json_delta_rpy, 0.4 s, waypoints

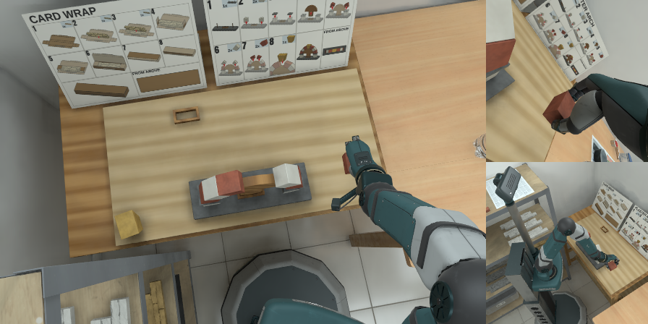R 514 95 162, 15 -20 -97, 87 48 4, 44, tips 16 15 124, 21 75 125, 4 75 125. Base. Camera 216 297 1087, 21 7 -98, 35 -94 1

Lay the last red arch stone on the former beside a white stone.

{"arm": {"position": {"x": -72.2, "y": 112.6, "z": 104.4}, "rotation": {"roll": 11.4, "pitch": 5.9, "yaw": 0.6}, "grip": 0.32, "thumb": {"thumb_x": 0.9, "thumb_y": 22.7, "thumb_z": -4.1}, "index": {"index_x": -0.4, "index_y": -13.8, "index_z": -2.9}, "middle": {"middle_x": 0.3, "middle_y": -8.6, "middle_z": -2.1}}, "base": {"forward": -0.2, "left": 0.0, "turn_left": 0.0}}
